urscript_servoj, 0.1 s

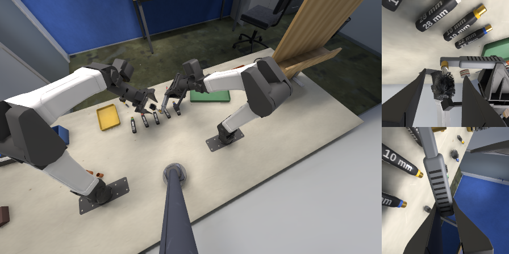R joints 14 -15 146 -6 68 60, 368 -118 102, 64 55 -53, 21 54 82, 21. L joints 41 16 91 59 48 -100, 314 -26 119, -30 -62 -73, 63 -70 33, 58. Camera -102 -28 626, 42 -20 -88, -43 -90 0
servoj([0.2515, -0.2536, 2.5435, -0.1108, 1.1854, 1.0443]) # right
rq_move(183) # right
servoj([0.7112, 0.2831, 1.5947, 1.0328, 0.8433, -1.7381]) # left
rq_move(56) # left

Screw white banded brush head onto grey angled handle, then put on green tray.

rq_move(200) # right
servoj([0.7112, 0.2664, 1.6224, 0.9405, 0.8435, -1.3575]) # left
